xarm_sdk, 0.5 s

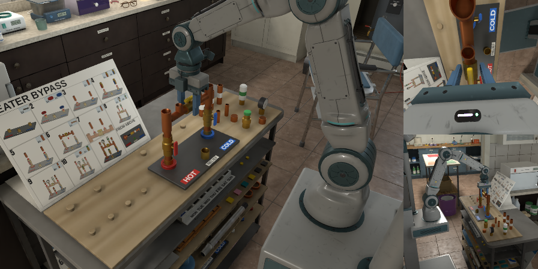R 523 -28 180, 1 -1 -100, -99 10 -1, 43. Base. Camera 55 705 696, 41 -71 -58, -86 -51 2
arm.set_servo_cartesian([523.3, -28.2, 179.9, -179.5, -0.3, -95.8])
arm.set_gripper_position(329)
base.move(0.0, 0.0, 0.0)

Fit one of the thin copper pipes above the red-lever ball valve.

arm.set_servo_cartesian([523.4, -41.6, 237.2, -179.4, -0.3, -95.8])
